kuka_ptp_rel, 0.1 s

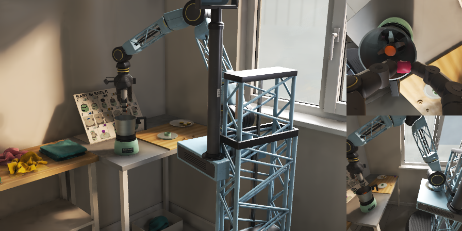R joints -8 23 23 101 -11 59 60, 630 280 246, 0 -1 -100, 91 -42 0, 20, tips 0 -23 176, 30 122 159, 0 20 178, -30 120 161. Torso joints 441. Base. Camera -1301 1128 776, 83 -49 -27, -51 -86 0

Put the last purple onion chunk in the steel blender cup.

PTP_REL {A1 -1.04, A2 0.15, A3 0.05, A4 0.32, A5 -0.37, A6 -0.48, A7 1.15}
GRIP(16.1)
